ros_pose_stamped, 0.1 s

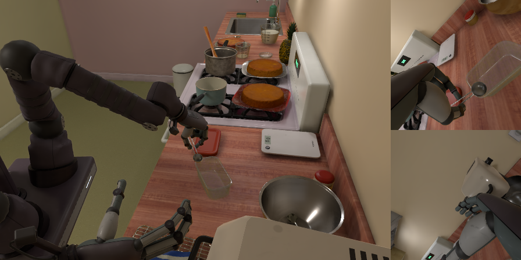R 509 -314 332, 43 89 13, 90 -43 -3, 114, tips 15 -24 137, 21 109 141, 4 109 141, -13 110 136, -28 111 118. L 581 134 108, -9 19 -98, -96 -27 4, 1, tips 15 -30 139, 15 -53 140, 7 -38 66, -9 -36 58, -23 -35 52. Camera 597 -685 721, -1 83 -56, 100 -1 -3
right_pose: {position: {x: 0.5095, y: -0.3138, z: 0.3322}, orientation: {x: -0.563, y: -0.341, z: -0.630, w: 0.412}}
right_gripper: {position: 0.1142}
right_thumb: {thumb_x: 0.0151, thumb_y: -0.0244, thumb_z: 0.1374}
right_index: {index_x: 0.0211, index_y: 0.1092, index_z: 0.1406}
right_middle: {middle_x: 0.0039, middle_y: 0.1095, middle_z: 0.1405}
right_ring: {ring_x: -0.0126, ring_y: 0.1100, ring_z: 0.1359}
right_little: {little_x: -0.0281, little_y: 0.1111, little_z: 0.1182}
left_pose: {position: {x: 0.5805, y: 0.1338, z: 0.1077}, orientation: {x: -0.790, y: 0.604, z: 0.094, w: 0.049}}
left_gripper: {position: 0.0008}
left_thumb: {thumb_x: 0.0151, thumb_y: -0.0296, thumb_z: 0.1392}
left_index: {index_x: 0.0152, index_y: -0.0530, index_z: 0.1400}
left_middle: {middle_x: 0.0069, middle_y: -0.0378, middle_z: 0.0659}
left_ring: {ring_x: -0.0092, ring_y: -0.0361, ring_z: 0.0576}
left_little: {little_x: -0.0230, little_y: -0.0349, little_z: 0.0521}

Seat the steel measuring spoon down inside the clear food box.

right_pose: {position: {x: 0.5094, y: -0.3139, z: 0.3321}, orientation: {x: -0.562, y: -0.342, z: -0.630, w: 0.411}}
left_pose: {position: {x: 0.6142, y: 0.0889, z: 0.1104}, orientation: {x: -0.840, y: 0.520, z: 0.134, w: 0.073}}
left_gripper: {position: 0.0000}
left_thumb: {thumb_x: 0.0158, thumb_y: -0.0373, thumb_z: 0.1373}
left_index: {index_x: 0.0162, index_y: -0.0457, index_z: 0.1372}
left_middle: {middle_x: 0.0069, middle_y: -0.0371, middle_z: 0.0662}
left_ring: {ring_x: -0.0091, ring_y: -0.0355, ring_z: 0.0580}
left_little: {little_x: -0.0231, little_y: -0.0346, little_z: 0.0521}
